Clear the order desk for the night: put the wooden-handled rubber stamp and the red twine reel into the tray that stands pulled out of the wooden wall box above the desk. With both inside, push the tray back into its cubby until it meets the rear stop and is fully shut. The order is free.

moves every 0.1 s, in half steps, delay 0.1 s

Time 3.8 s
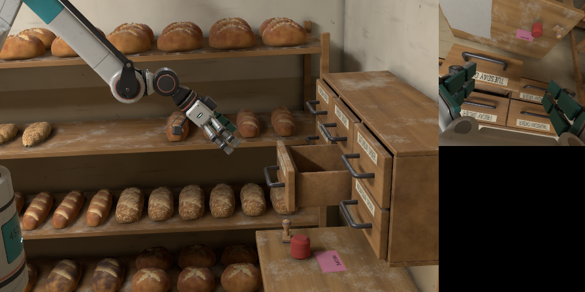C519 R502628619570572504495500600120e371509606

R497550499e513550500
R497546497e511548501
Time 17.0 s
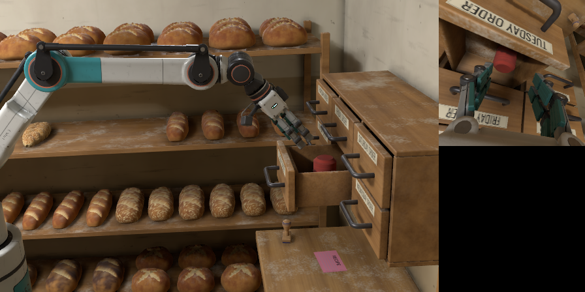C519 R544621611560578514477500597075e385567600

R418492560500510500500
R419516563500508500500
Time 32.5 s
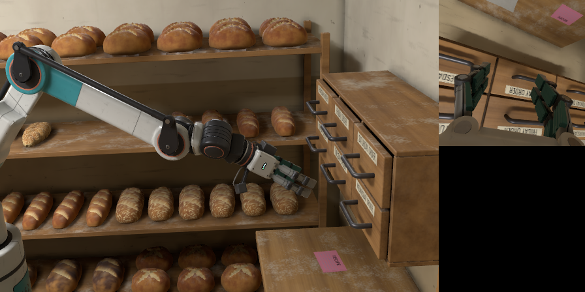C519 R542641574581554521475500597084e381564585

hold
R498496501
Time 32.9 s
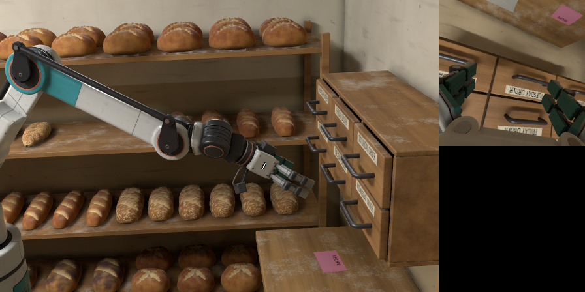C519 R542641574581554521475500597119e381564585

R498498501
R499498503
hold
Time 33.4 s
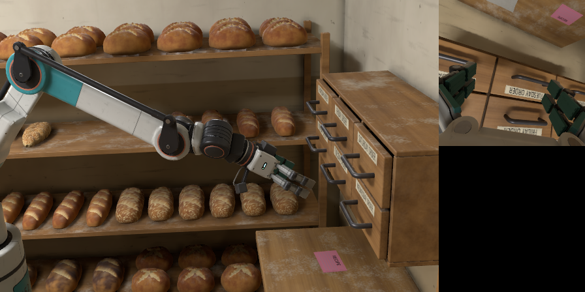C519 R542641574581554521475500597119e381564585

hold
hold
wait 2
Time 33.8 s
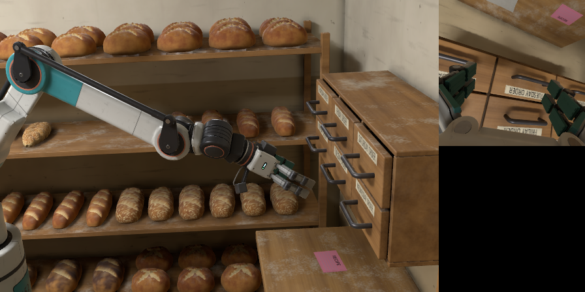C519 R542641574581554521475500597119e381564585

hold
hold
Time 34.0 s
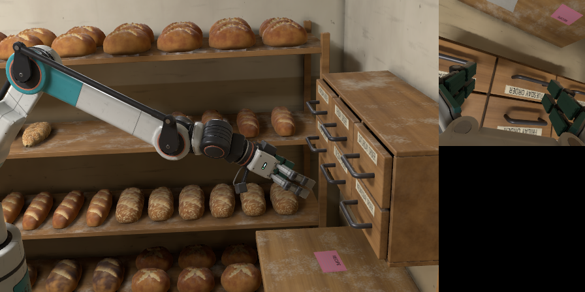C519 R542641574581554521475500597119e381564585

hold
hold
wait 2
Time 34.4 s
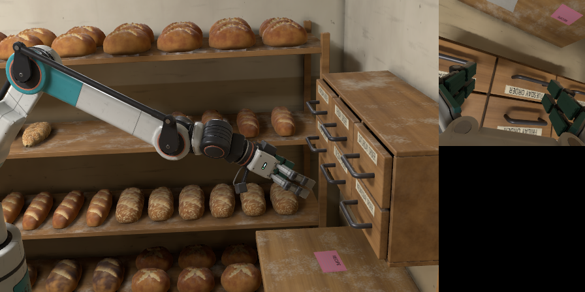C519 R542641574581554521475500597119e381564585

hold
hold
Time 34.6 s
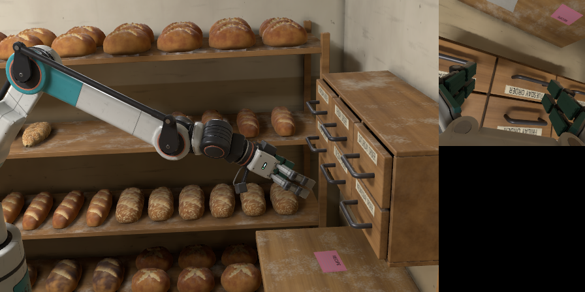C519 R542641574581554521475500597119e381564585

done
